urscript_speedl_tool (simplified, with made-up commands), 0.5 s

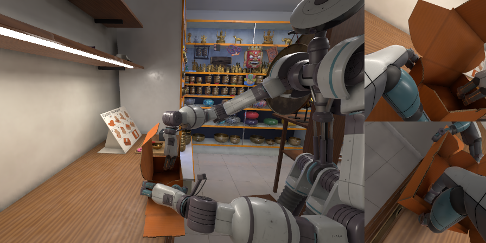R -61 432 856, -17 94 28, 2 29 -96, 5, tips 21 44 152, 30 69 153, 6 70 152. L -57 425 647, -5 37 93, 100 7 2, 119, tips 19 23 146, 30 -146 142, 7 -140 149. Base. Camera 1316, 1 22 98, 100 -3 0

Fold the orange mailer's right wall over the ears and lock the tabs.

right: speedl(in_tool([0.000, 0.001, 0.001, 0.07, -0.01, -0.01]), a=5)
right: rq_move(255)
right: set_thumb([-0.002, -0.006, 0.003])
right: set_index([0.001, 0.004, 0.002])
right: set_middle([0.000, 0.001, 0.002])
left: speedl(in_tool([0.000, 0.000, 0.000, 0.00, 0.00, 0.00]), a=5)
left: rq_move(0)
left: set_thumb([-0.003, 0.002, -0.001])
left: set_index([0.000, 0.000, 0.000])
left: set_middle([0.000, 0.000, 0.000])
set_base([0.000, 0.000, 0.000])
